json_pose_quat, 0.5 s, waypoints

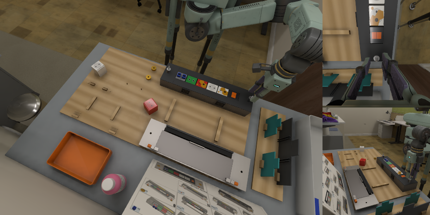R 530 292 114, 0 0 -100, -99 15 0, 30. Base. Camera 920 -17 624, -42 -7 -90, -24 97 4
{"arm": {"position": [0.530, 0.292, 0.114], "rotation": [0.001, -0.651, 0.759, 0.002], "gripper": 0.030}, "base": [0.000, 0.000, 0.000]}

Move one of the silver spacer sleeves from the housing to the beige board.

{"arm": {"position": [0.530, 0.292, 0.087], "rotation": [0.001, -0.652, 0.759, 0.001]}}
